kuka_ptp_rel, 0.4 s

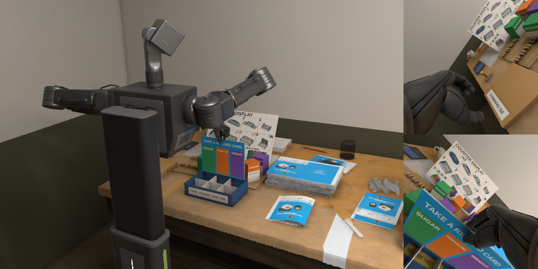R joints 104 19 -125 119 46 -74 117, 473 -41 1045, 7 -6 -100, 100 -4 7, 0, tips 13 34 105, 21 45 105, 6 46 105, -8 36 47, -18 35 42. L joints 83 108 -109 125 36 -29 41, 394 458 1042, 19 16 -97, -98 9 -18, 40, tips 13 -13 104, 20 -65 106, 5 -66 105, -9 -34 55, -18 -33 50. Torso joints 857. Base. Camera -1024 -844 1672, 81 49 -33, 51 -86 -3

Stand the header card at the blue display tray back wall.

R: PTP_REL {A1 0.57, A2 -0.69, A3 -1.33, A4 -1.91, A5 0.25, A6 2.19, A7 -0.19}
L: PTP_REL {A1 0.01, A2 0.01, A3 0.01, A4 0.06, A5 -0.02, A6 -0.05, A7 0.02}
L: GRIP(39.7)
